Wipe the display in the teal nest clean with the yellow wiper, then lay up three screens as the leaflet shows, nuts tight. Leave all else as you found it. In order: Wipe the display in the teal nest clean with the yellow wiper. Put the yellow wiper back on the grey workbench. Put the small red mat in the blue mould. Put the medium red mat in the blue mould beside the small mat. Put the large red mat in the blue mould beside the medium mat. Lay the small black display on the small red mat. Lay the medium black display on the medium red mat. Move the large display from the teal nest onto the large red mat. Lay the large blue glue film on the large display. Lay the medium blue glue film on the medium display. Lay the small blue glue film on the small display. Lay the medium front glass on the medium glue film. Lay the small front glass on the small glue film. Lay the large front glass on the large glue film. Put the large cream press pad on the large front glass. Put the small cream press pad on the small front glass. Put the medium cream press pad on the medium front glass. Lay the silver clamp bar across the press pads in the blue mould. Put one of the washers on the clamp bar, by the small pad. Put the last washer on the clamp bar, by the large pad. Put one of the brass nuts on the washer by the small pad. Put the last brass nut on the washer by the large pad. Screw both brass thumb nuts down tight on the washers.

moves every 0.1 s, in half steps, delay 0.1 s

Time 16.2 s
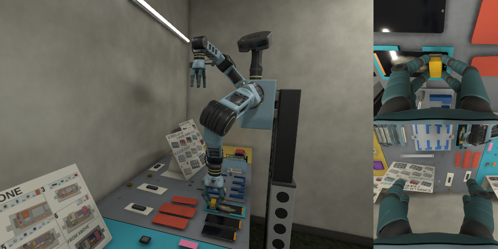C509 R514487533500600500468500405112t519434631i519566631m481566631r481434631e560448592 L534622467500600500405500531017t519516630i519483630m481483630r481517630e525518409

L603502463e547508472
L610502463
L607500464
L599500470
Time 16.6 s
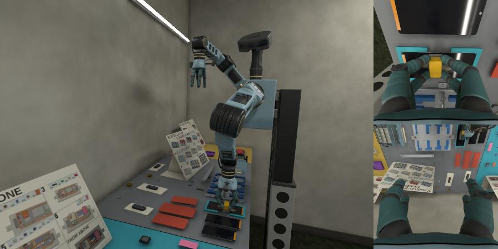C509 R515487533500600500469500405112t519434631i519566631m481566631r481434631e560448592 L552622460500600500405500530017t519516630i519483630m481483630r481517630e532519404

L579500488e523520497
L553502508
L511502525
L470502531
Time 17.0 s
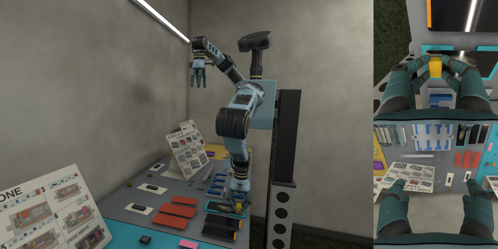C509 R515487533500600500469500405112t519434631i519566631m481566631r481434631e560448592 L559622461500600500405500530017t519516630i519483630m481483630r481517630e534522404

L433502535
L408500538
L394500538
L392502538
